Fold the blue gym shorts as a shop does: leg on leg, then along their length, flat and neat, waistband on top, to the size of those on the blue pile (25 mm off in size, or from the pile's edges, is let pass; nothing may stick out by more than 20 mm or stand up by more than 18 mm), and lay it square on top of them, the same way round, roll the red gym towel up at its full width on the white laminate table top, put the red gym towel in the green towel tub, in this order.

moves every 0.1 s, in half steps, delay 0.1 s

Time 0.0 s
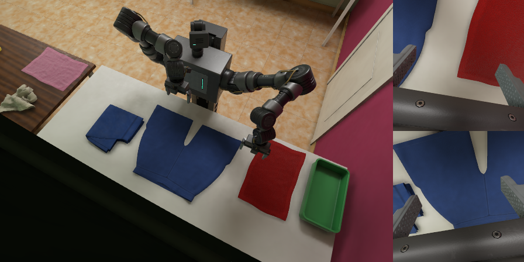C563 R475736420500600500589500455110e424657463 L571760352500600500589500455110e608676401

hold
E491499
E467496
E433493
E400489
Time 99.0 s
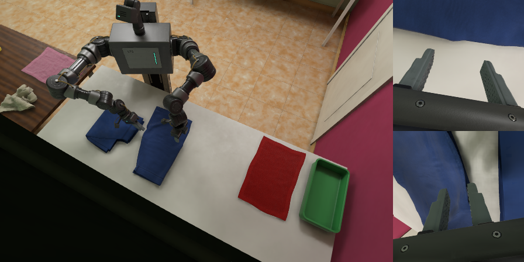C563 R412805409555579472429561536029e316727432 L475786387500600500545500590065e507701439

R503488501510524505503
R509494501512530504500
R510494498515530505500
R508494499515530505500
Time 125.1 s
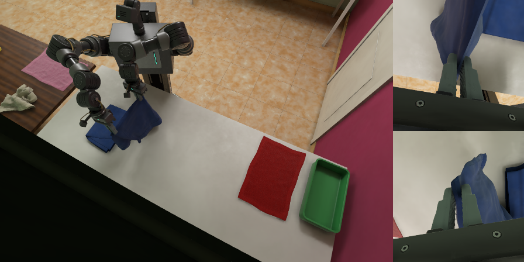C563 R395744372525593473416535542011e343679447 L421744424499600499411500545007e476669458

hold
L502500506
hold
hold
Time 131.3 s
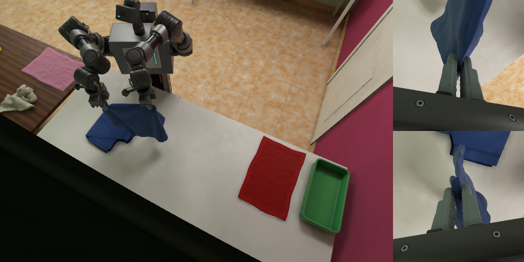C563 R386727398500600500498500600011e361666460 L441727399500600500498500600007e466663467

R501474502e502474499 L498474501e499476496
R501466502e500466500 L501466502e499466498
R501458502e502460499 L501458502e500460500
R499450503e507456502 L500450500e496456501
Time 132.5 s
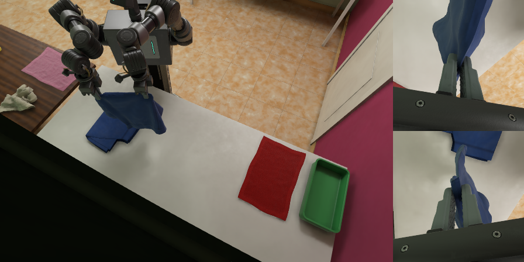C563 R386702398500600500498500600011e363642461 L441702399500600500498500600007e465639467

R501454502e503456501 L501454502e498456501
R500456500e502456499 L500456500e500456500
R500458500e499456498 L500456500e502456499
R500456500e500456500 L500456500e500456500
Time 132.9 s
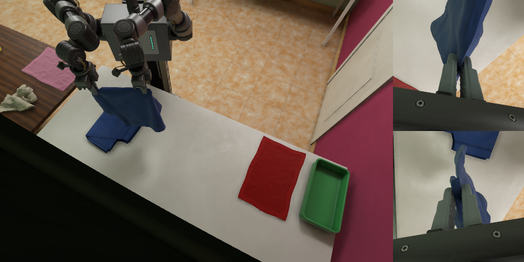C563 R386693398500600500498500600011e363633461 L441693399500600500498500600007e465630467

R498456501e500456500 L501456502e500456500
R499456503e500456500 L499456503e500456500
R501456502e500456500 L499454503e500456500
R501458502e500456500 L500456500e500456500
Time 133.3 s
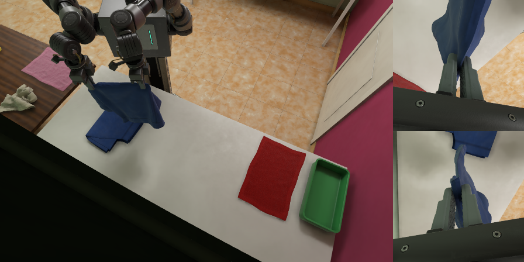C563 R386684398500600500498500600011e363624461 L441684399500600500498500600007e465621467

R500456500e502456499 L500454500e500456500
R500454500e502456499 L500454500e500456500
R500454500e502456499 L501454502e500456500
R499458503e500456500 L501456502e500456500
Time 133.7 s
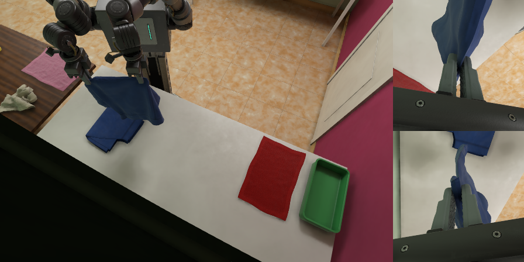C563 R386676398500600500498500600011e363617461 L441676399500600500498500600007e465615467

R499458503e498458501 L501458502e500458500
R501460502e500458500 L500460500e500458500
R500460500e500458500 L498460501e502458499
R500458500e500458500 L500456500e500456500
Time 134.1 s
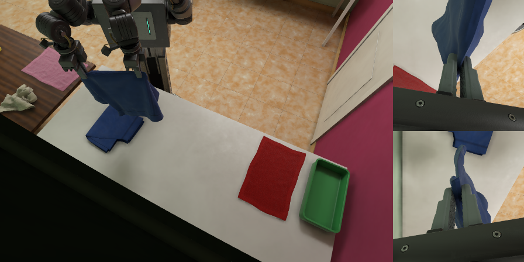C563 R386667398500600500498500600011e363606461 L441667399500600500498500600007e465604467

R498456501e502458499 L501454502e500456500
R501456502e500458500 L501456502e500458500
R501462502e497458499 L499460503e504458499
R501470502e490460495 L501468502e507460495
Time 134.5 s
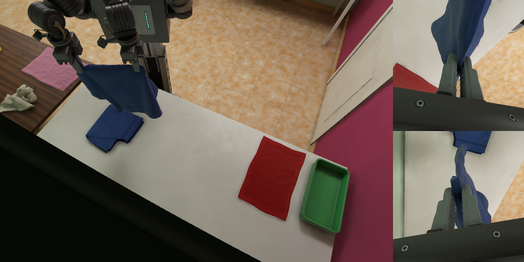C563 R386658398500600500498500600011e363598461 L441658399500600499498501600007e466595467

R498480501e492472495 L500478500e505470496
R500488500e497484497 L500488500e504484499
Le500496500
hold
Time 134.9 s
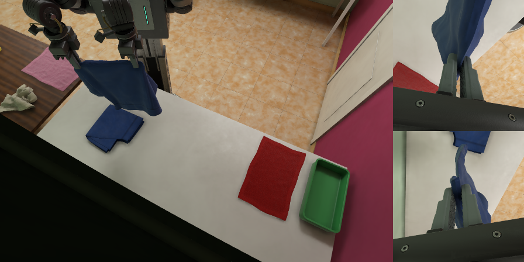C563 R386655398500600500498500600011e361594460 L441655399500600500498500600007e466591466

hold
hold
hold
hold
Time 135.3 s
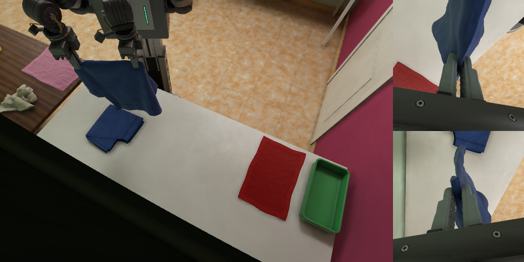C563 R386655398500600500498500600011e361594460 L441655399500600500498500600007e467591466

R498498501500500500510
R500498500500500500504
R501496502500500500519
hold
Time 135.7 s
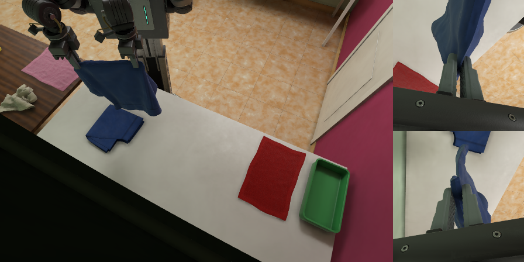C563 R386654398500600500498500600019e362594460 L441654399500600500498500600007e467591466

hold
hold
R500498500500500500515
hold
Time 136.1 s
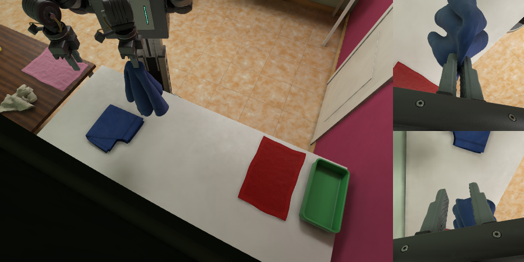C563 R386654398500600500498500600037e362594460 L441654399500600500498500600007e466591466

hold
hold
R496492501500500500507
R488482502
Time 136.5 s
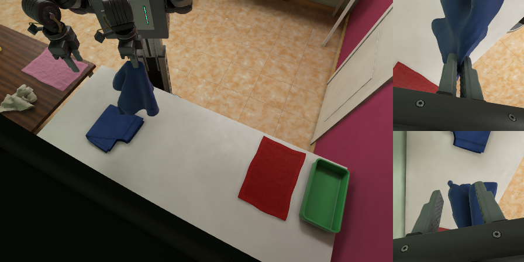C563 R386654398500600500498500600051e362594461 L441654399500600500498500600007e466591466

R484474502500500500508
R481470501e522502502
R481482501499502498500e506510489
R481502501499506492500e457506484
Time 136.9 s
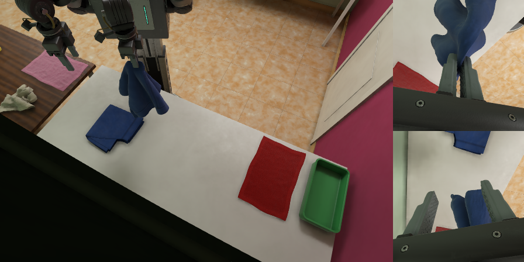C563 R383649398500600499498501600060e364594461 L441654400500600499498501600007e466591466

R474518499499508486500e406500485 L497498499
R467524498497512482500e381502491
R461526500495514481503e371510494
R462526502494514479500e371516499
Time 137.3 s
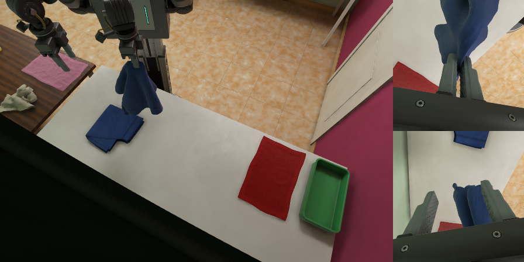C563 R378653398510599498505502600060e343595459 L441654399500600500498500600007e466591466

R464528501493514477504e368526502
R466532500492516475500
R463536499494516474500
R459536499494516472500
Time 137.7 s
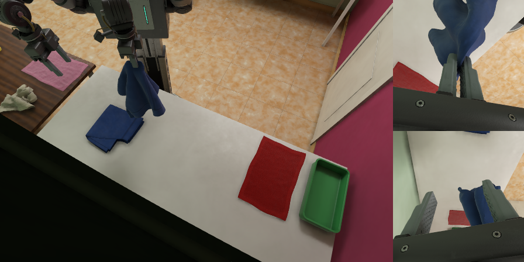C563 R370659398526596491516505599064e316602459 L441654399500600499498501600007e466591466

R454536498494518472500
R455536500494518472503
R458536501494516472500
R460534501494516474500
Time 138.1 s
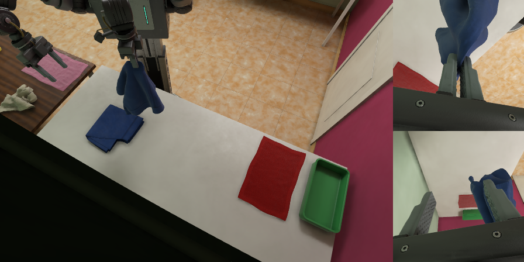C563 R361667397542589483529505595067e294616462 L440654399500600500498500600007e466591466

R461534500494516474500
R465532499493516477500
R465532499494514479500
R466528500495514481503
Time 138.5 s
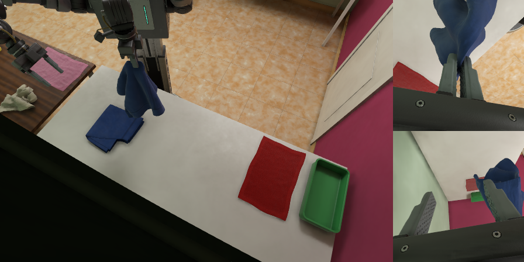C563 R354674397554580473541503591067e279630469 L441654399500600500498500600007e466591466

R470526501495512482500
R475522501496510484500
R483514500498506488500
R494506500
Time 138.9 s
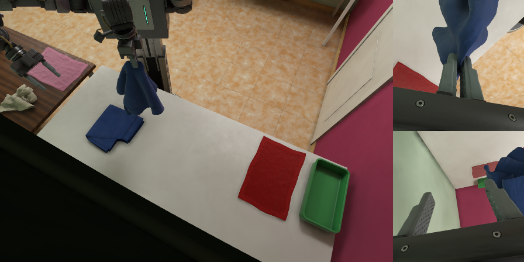C563 R348678397560573467547501588070e273637473 L440654399500600500498500600007e466591466

R500502500499502498500
hold
R503498501500500500500
L501498502
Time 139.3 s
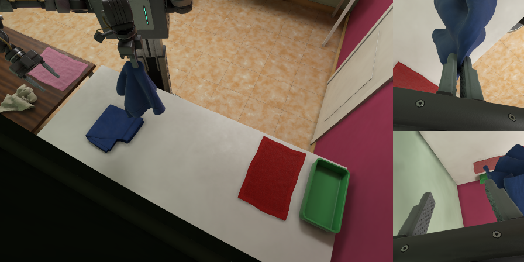C563 R347679397562571465549500587070e271639475 L441654399500600500498500600007e466591466

hold
hold
hold
hold
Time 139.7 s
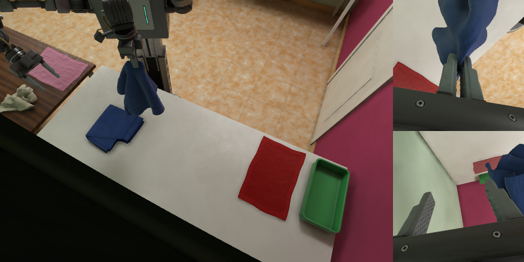C563 R347679397562571466549500587070e271639475 L440654399500600500498500600007e466591466

hold
hold
hold
hold
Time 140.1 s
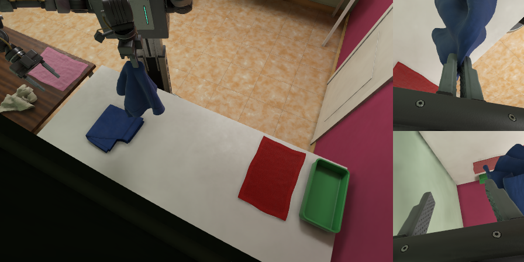C563 R347679397562571466549500587070e271639475 L441654399500600500498500600007e466591466

hold
hold
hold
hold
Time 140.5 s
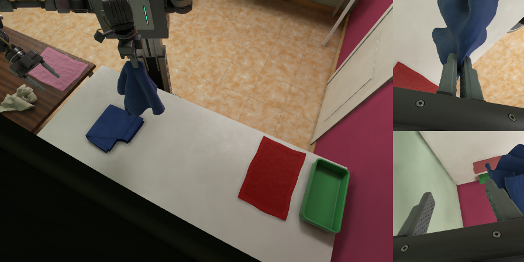C563 R347679397562571466549500587070e271639475 L441654399500600500498500600007e466591466

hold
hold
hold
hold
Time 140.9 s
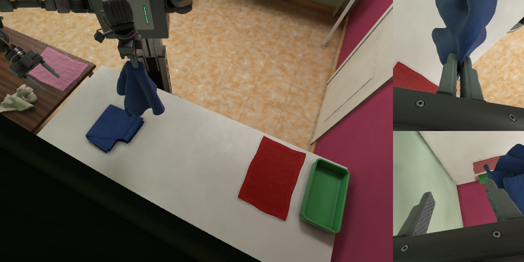C563 R347679397562571466549500587070e271639475 L441654399500600500498500600007e466591466

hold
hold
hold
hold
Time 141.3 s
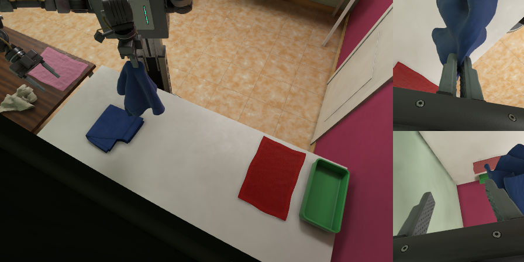C563 R347679397562571466549500587070e271639475 L441654399500600500498500600007e466591466

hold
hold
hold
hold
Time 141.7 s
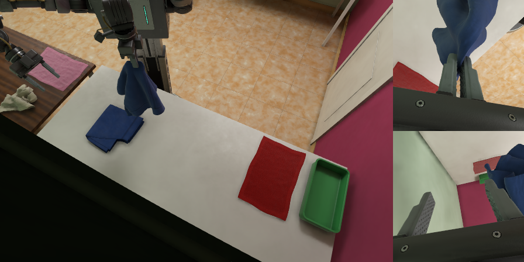C563 R347679397562571466549500587070e271639475 L441654399500600500498500600007e466591466

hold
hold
R501508504496500495500e493508509 L498498501501488502500
R503516507494500490500e483524517 L498498501499476503500
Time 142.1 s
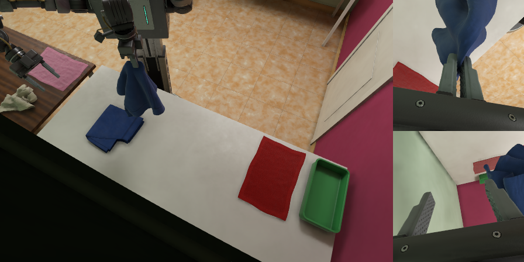C563 R347679397562571466549500587070e271639475 L441654399500600500498500600007e466591466

R504522509492500486500e480532521 L498498501498470501500
R504522509492500486500 L496498501496468500500
R504524509492500486500 L496498501496468501500
R504522509492500486500 L498498501496466501500
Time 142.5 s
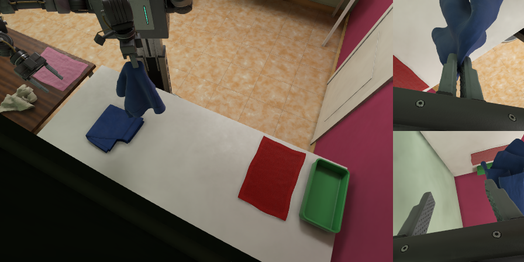C563 R348684398568563462549500587070e268644478 L440654399500600498476502597007e467592465

R506524510492500486500 L498498501496466501500
R506524510492502486500 L497498499496466501500
R506524510492502486500 L497498499496466501500
R506524510490502487500 L496498501496464501500
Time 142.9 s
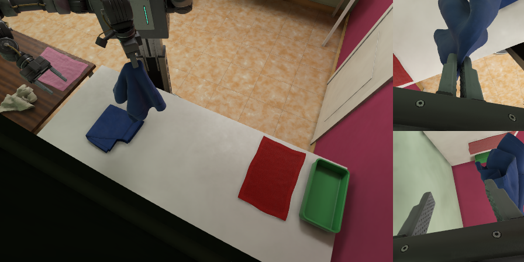C563 R349689400574553458550500587070e263653484 L439654399500600495451504587007e468593464

R508524510490502485500 L496500501496464501500
R508526510492500484500 L496498501497464503500
R508526510492500484500 L497496499495462504500
R511526511492500484500 L497496499495462504500
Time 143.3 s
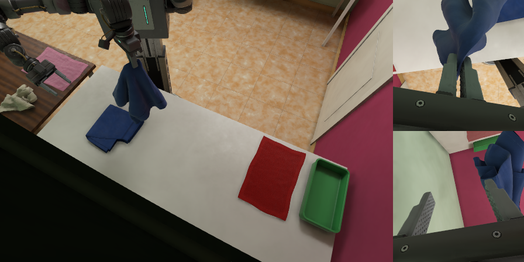C563 R351695402579542455550500587070e261660487 L438654399500600492430505571007e470593463

R513526512490502485500 L498500501495462504500
R513528512490502485500 L498500501495462504500e509496501
R513528510492502484500 L498498501495460504500
R513526512491500482500 L496496501495460504500e506496504
